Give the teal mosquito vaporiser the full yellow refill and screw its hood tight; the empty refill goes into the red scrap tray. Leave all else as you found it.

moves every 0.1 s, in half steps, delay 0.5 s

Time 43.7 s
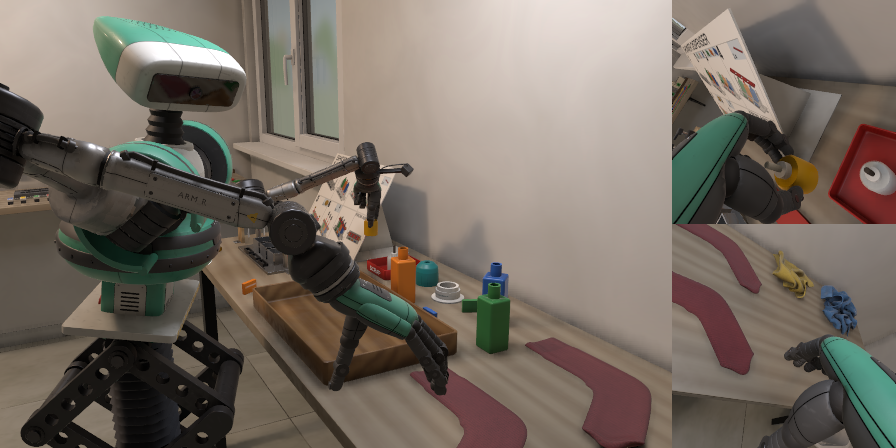C515 R517596415500600501600500506096t515488623i521606624m504606625r487607622l472604602e413519407 L530608660492600505485504401033t515476624i524428625m506428625r490458556l478458551e449588639

L571500403501512498500
L569504404499510497500
L566514407498510499500
L561538416498510499500
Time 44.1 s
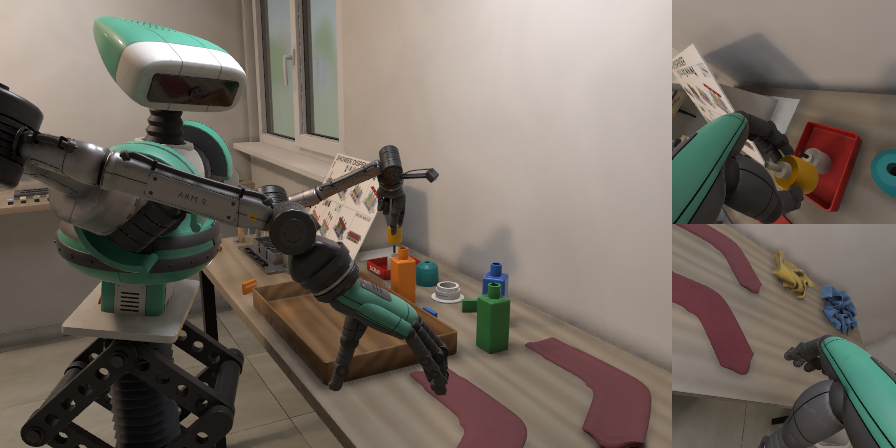C515 R517596415500600501600500506096t515488623i521606624m504606625r487607622l472604602e413519407 L545608640492600505477503403033t515476624i524428625m506428625r490458556l478458551e464590629

L553556427500510500500
L538556446500508500500
L526538464499506497500
L512520482499504497500
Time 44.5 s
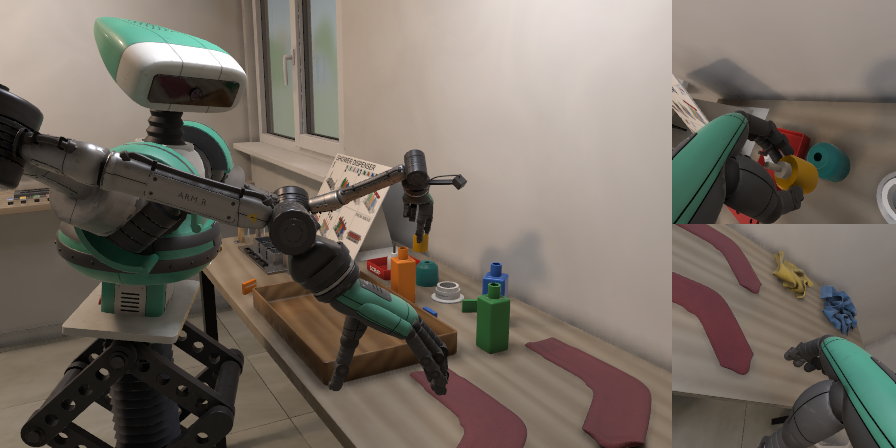C515 R517596415500600501600500506096t515488623i521606624m504606625r487607622l472604602e413519407 L559608619492600506469504405033t515476624i524428625m506428625r490458556l478458551e477588616

hold
hold
hold
L499510502
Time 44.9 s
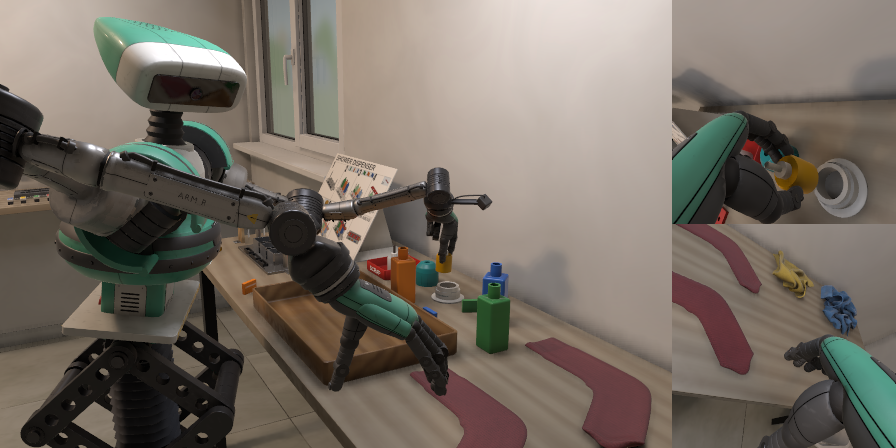C515 R517596415500600501600500506096t515488623i521606624m504606625r487607622l472604602e413519407 L570617604492599507463503407033t515476624i524428625m506428625r490458556l478458551e484588603

L496522502
L496530502
L497530501
L500530500
